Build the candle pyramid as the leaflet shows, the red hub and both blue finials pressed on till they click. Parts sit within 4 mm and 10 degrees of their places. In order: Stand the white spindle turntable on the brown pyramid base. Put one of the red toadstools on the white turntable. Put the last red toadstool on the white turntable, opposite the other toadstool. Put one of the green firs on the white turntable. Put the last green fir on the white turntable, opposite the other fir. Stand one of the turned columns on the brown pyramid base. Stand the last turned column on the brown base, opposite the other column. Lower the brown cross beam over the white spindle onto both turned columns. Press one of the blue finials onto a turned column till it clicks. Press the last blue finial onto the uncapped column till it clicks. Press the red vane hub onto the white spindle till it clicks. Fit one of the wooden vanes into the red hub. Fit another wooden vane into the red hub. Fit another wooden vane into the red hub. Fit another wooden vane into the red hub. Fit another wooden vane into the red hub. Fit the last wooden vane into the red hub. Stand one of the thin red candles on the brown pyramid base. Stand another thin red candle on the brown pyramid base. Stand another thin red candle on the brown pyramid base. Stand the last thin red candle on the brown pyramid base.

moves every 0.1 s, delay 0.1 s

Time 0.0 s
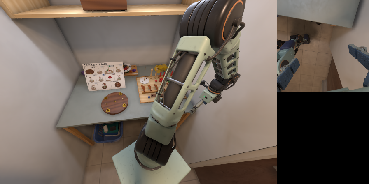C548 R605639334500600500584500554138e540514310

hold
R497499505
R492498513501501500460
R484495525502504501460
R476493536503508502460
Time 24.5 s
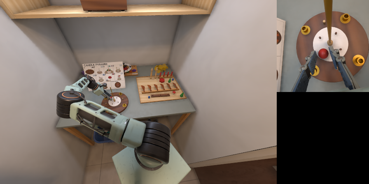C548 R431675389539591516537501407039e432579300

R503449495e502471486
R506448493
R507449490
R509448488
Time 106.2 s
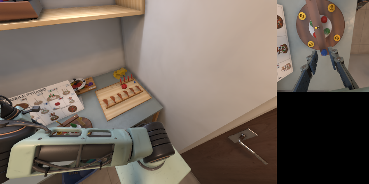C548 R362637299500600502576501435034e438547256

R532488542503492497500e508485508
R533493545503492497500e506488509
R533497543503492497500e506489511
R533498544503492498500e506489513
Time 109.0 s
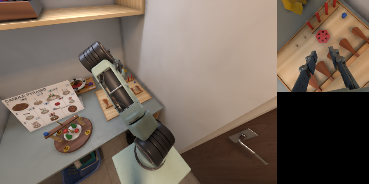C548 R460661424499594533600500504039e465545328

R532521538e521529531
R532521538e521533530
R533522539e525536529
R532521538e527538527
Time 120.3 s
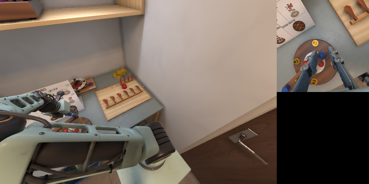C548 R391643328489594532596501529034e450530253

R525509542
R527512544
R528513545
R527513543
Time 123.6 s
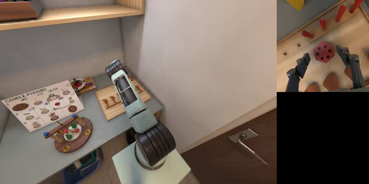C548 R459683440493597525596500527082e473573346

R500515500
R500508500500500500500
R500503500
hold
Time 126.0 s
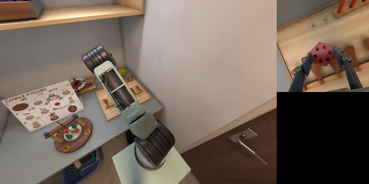C548 R438668407488597523590501543060e462543323

R470482456499494500500
R471482457500494500500
R470481456500493500500e492481466
R470481455499493500500e493482465
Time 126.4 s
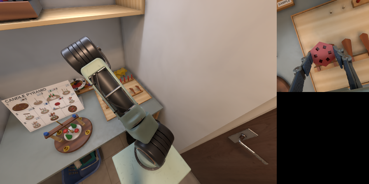C548 R427661390486597522586500551060e460535313

R471482455499493500500
R471482456500493500500
R470482456500494500500
R470481455499494500500
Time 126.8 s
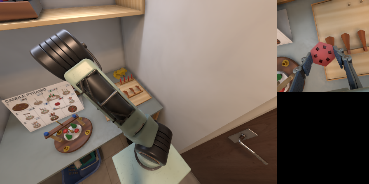C548 R412652368484596521580501560060e458526294

R471482456499493500500
R470482455500493500500
R470482455500493500500
R470482456500494500500
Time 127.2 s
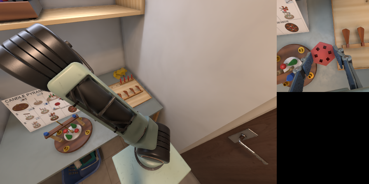C548 R399644349482596519573500568060e458522281

R471482457499495500500
R470482455499496500500e498498471
R471482456e497500470
R471482456e498502473
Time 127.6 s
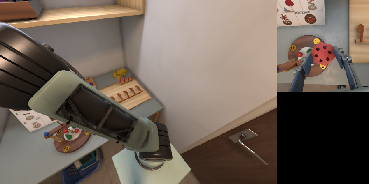C548 R387636330481597517569501573060e458521269

R471482457e498503476
R474486462e497504481
R479492468500500500500e496504485
R487500480
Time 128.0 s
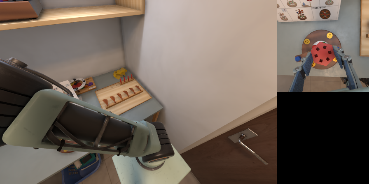C548 R375629312481597518569500573060e457523260

R494506491
R498507498
hold
hold
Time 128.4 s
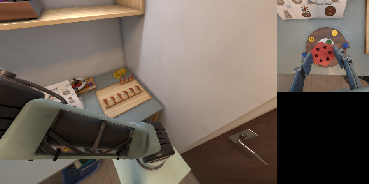C548 R373631308481597518569500573060e456524259

hold
R500500500500499499500
R500500500499499498500
R500502500498499497500
R501504501497499497500
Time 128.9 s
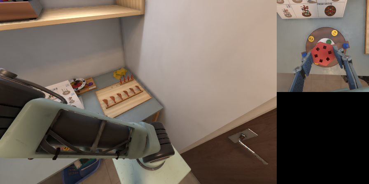C548 R373631308482597517568500573060e455524260

R501505501498499498500
R500505501499499499500
R499505500
R500506500
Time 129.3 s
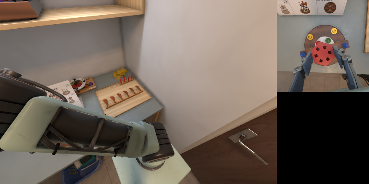C548 R373633309485598514567500574060e453526262

R500506500
R500506500
R500504500
hold
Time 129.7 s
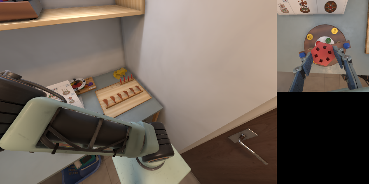C548 R373635309485598514567500574060e452527262

hold
R500504500
R500507500
R500509500
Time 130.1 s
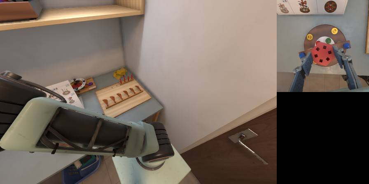C548 R372636309485598514567500574060e452527262

R500511500
R501513500
R501513500
hold
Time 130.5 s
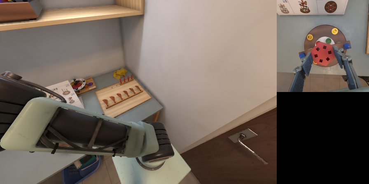C548 R372636309484598514567500574060e451527262

hold
R501514499
hold
R501510499
R501506500
R500503500
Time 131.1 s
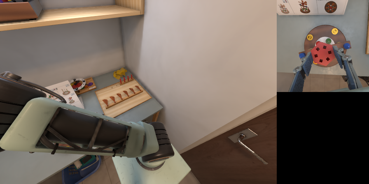C548 R372636309484598514567500574060e451527262

R500501500
hold
hold
R500500500500500499515
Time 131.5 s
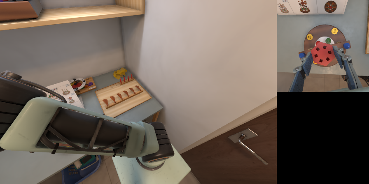C548 R373636309485598514567500574060e452527262

hold
hold
hold
R500496500
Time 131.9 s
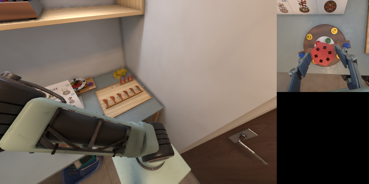C548 R373636309486598514567499574076e452527262

R500487500
R503480503500501501500
R508477509
R516485519500502500500
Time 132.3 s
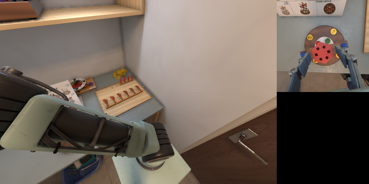C548 R374629310485598514568500574076e456524263

R525498530500504500500
R530512536501504500500
R531520538501504501500e503498513
R531525538501505501500
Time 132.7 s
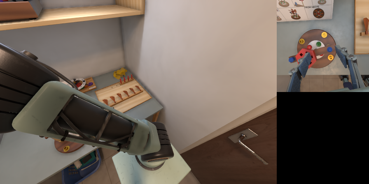C548 R386632325485598516572500570076e459521268

R530527536501505500500
R531528536501504500460
R530529535501504500460
R529530535501505500460
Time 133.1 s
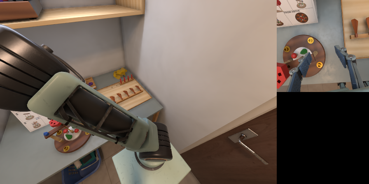C548 R399644340486597518576499565063e457522277

R529530535501505501463
R530529535501504501500
R530528535501504500500
R530530536501505500500
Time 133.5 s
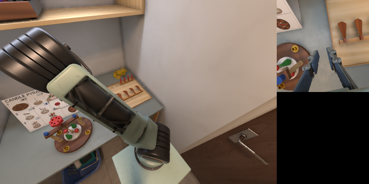C548 R410655354486597520580499560026e456525287

R529530535501505501500
R527528532501504501500
R525527528501503500500
R516523520501503500500
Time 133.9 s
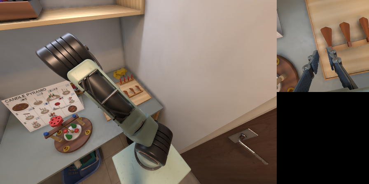C548 R422668368487597521584499555026e457531302

R509518510
R503511503
hold
hold
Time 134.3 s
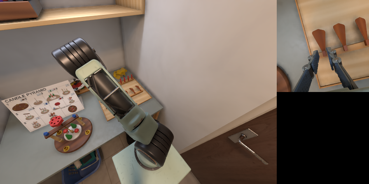C548 R426675372487597522585499553026e457536310

hold
R500505499499500501500
R500512499
R500517500
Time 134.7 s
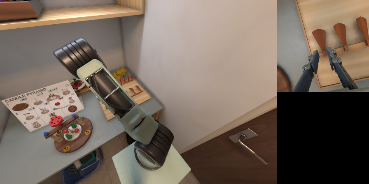C548 R426676372486597522585500553026e458536311

R500517500500500501496
R500514500
R501509501
hold
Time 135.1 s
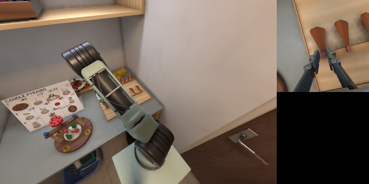C548 R426683372485597521585501553022e457540315

R500501499
hold
R500500500500500500486
hold
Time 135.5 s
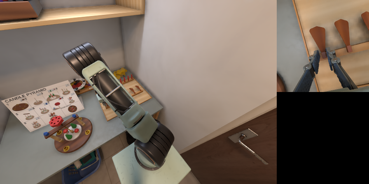C548 R426683372485597521585501553022e458541316

hold
hold
hold
hold
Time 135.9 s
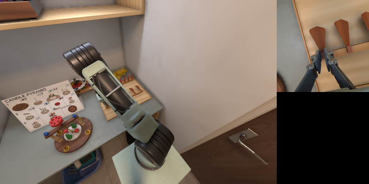C548 R426683372485597521585501553011e458541316

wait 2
R500493500e498497494
R499486500
R497478498
R493473495
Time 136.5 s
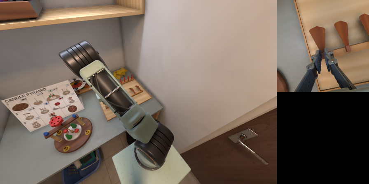C548 R426679372485597521585501553011e457539314

R483468485
R475467476
R469468470
R467471469
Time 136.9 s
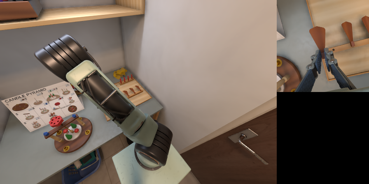C548 R418665365485597521585501553011e456532302

R465471468
R466471467
R466471468
R466471468
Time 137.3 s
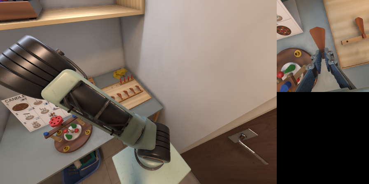C548 R403653351485597522585501553011e453527285

R467471468500501500500
R467472468501503501500e497500467
R467472469502507501500
R466471468503510501500
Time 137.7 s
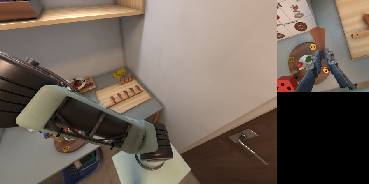C548 R387638335486596524587501548011e452527266

R466471468503511501500
R467472468503511502500
R471476470503510501500
R478482473503508501500
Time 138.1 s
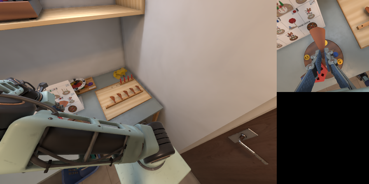C548 R375627323488595530594501535011e451529256

R488490480502505501500
R497497486
R500501493
hold
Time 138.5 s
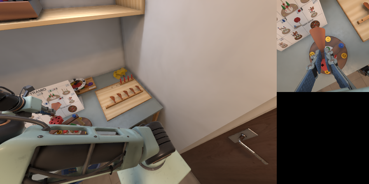C548 R370624315490594533596500529011e450532249

hold
hold
hold
R500502500501499500500
R501504500502499501500
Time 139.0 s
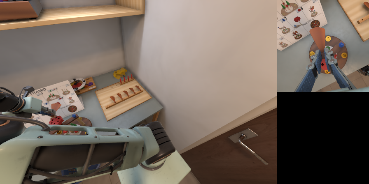C548 R370624315489594533596501530011e450532249

R501506500502499501500
R501506501
R500506500
R500506500
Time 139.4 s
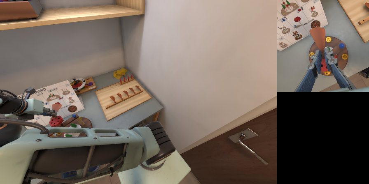C548 R371627315488593535595501531011e450532248

R500506500
R500506500
R500506500
R501505500
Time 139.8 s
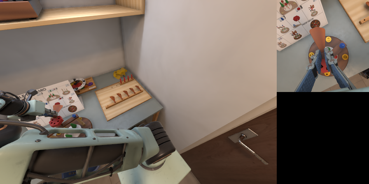C548 R371629315488593535595501531011e450533248

R501503500e499502496
R500501500
hold
hold
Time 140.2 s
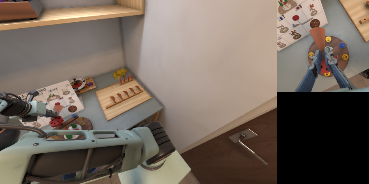C548 R371630315488593535595501531011e449534247

R500500500500500500505
hold
hold
hold
